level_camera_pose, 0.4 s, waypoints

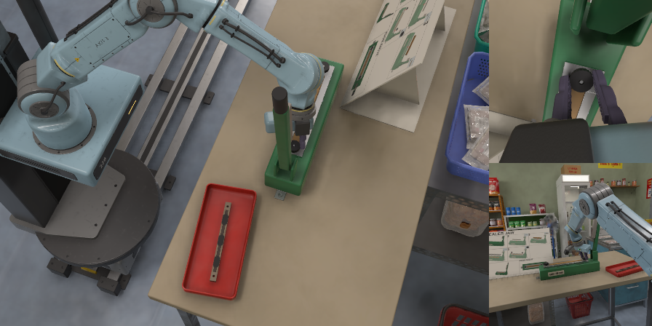R 90 1238 688, 3 94 -34, -100 0 -9, 26. Base. Camera 1329, -3 89 46, 100 3 0
R523810422503594466400500491026 B500500500

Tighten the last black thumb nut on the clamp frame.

R522810419475594477432500573020 B500501500
